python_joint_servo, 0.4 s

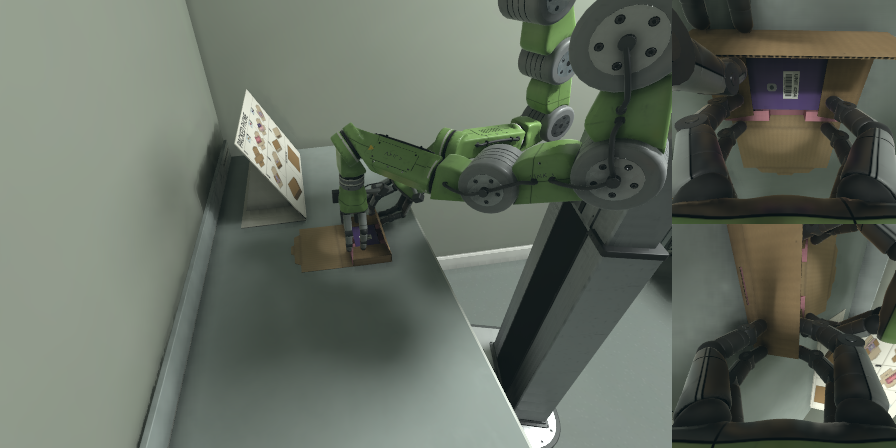R joints -32 -33 2 127 1 -62 39, 388 -71 57, 69 17 -70, 68 17 71, 29, tips 18 -25 146, 18 19 146, -18 20 146, -18 -29 148. L joints -28 -16 68 42 38 -115 -9, 445 -2 37, 0 0 -100, -26 97 0, 91, tips 18 54 147, 18 -53 146, -18 -55 146, -18 55 147. Torso joints 814. Base. Camera 346 709 643, 15 -76 -63, -99 -15 -5
right.servo_j([-0.552, -0.581, 0.037, 2.222, 0.023, -1.085, 0.675])
right.gripper.move(0.029)
right.move_thumb(0.018, -0.025, 0.146)
right.move_index(0.018, 0.019, 0.146)
right.move_middle(-0.018, 0.020, 0.146)
right.move_ring(-0.018, -0.029, 0.148)
left.servo_j([-0.497, -0.280, 1.188, 0.732, 0.665, -2.006, -0.151])
left.gripper.move(0.091)
left.move_thumb(0.018, 0.054, 0.147)
left.move_index(0.018, -0.053, 0.146)
left.move_middle(-0.018, -0.055, 0.146)
left.move_ring(-0.018, 0.055, 0.147)
torso.move(0.814)
base.move(0.000, 0.000, 0.000)

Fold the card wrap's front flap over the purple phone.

right.servo_j([-0.544, -0.555, 0.034, 2.190, 0.016, -1.067, 0.666])
right.gripper.move(0.022)
right.move_thumb(0.018, -0.020, 0.146)
right.move_index(0.018, 0.017, 0.146)
right.move_middle(-0.018, 0.018, 0.146)
right.move_ring(-0.018, -0.019, 0.146)
left.servo_j([-0.505, -0.273, 1.174, 0.723, 0.650, -2.005, -0.153])
left.gripper.move(0.075)
left.move_thumb(0.019, 0.054, 0.147)
left.move_index(0.018, -0.047, 0.148)
left.move_ring(-0.018, 0.055, 0.146)
